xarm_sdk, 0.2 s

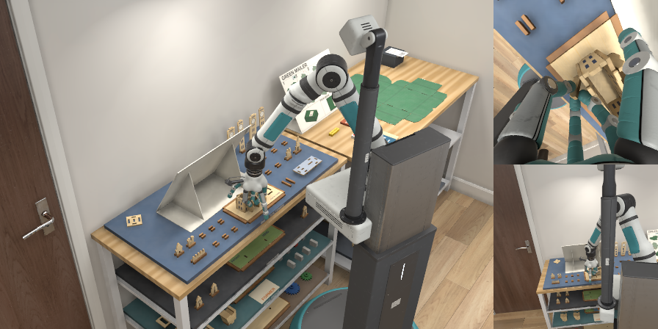R 346 326 82, 7 1 -100, 32 -95 2, 10, tips 0 -14 146, 90 -29 145, 6 9 146, -9 11 147, -89 -29 145. Base. Camera -1072 1237 1461, 69 -43 -58, -54 -84 -1
arm.set_servo_cartesian([345.6, 326.1, 82.3, 179.1, -4.2, 18.6])
arm.set_gripper_position(53)
arm.move_thumb(0.0, -13.6, 145.9)
arm.move_index(89.6, -29.1, 144.6)
arm.move_middle(6.2, 9.4, 145.8)
arm.move_ring(-9.2, 10.7, 147.2)
arm.move_little(-89.4, -29.0, 144.8)
base.move(0.0, 0.0, 0.0)

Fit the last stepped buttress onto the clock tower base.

arm.set_servo_cartesian([346.3, 325.7, 83.5, 179.2, -4.1, 18.6])
arm.set_gripper_position(70)
arm.move_thumb(0.0, -12.6, 145.9)
arm.move_index(89.4, -29.2, 144.5)
arm.move_middle(10.2, 13.3, 147.8)
arm.move_ring(-9.2, 11.1, 147.2)
arm.move_little(-89.3, -29.0, 144.9)
base.move(0.1, 0.0, 0.0)
